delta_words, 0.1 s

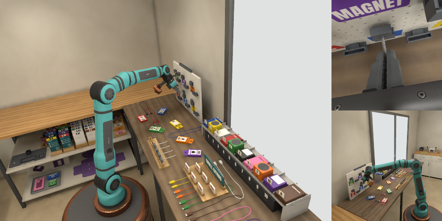R 17 797 1729, 45 88 15, 34 -1 -94, 3. Camera 1759, -5 48 88, 99 11 0

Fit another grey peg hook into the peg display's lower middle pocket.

R down 14 close 3
